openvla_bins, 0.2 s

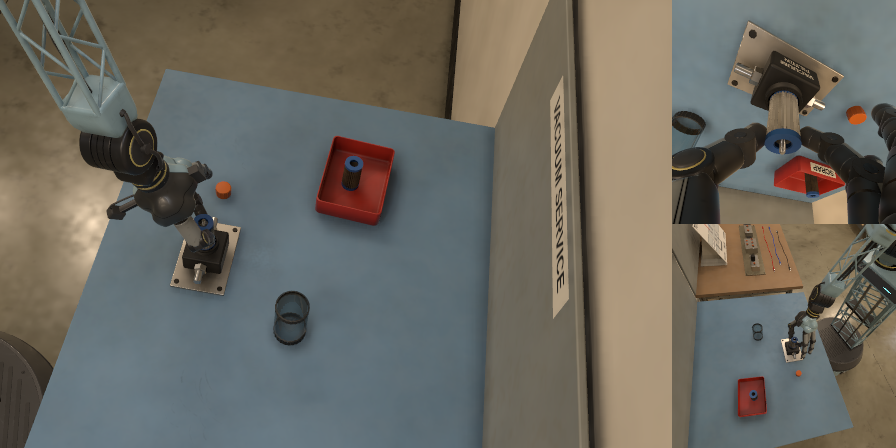R -235 -2 1335, 28 41 87, -30 -82 48, 29, tips 0 -28 176, 30 95 176, 0 24 178, -30 99 175. Camera 2078, 10 -54 -84

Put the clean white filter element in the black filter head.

128 130 131 128 128 128 25 128 128 128 128 128 128 128 128 128 128 128 128
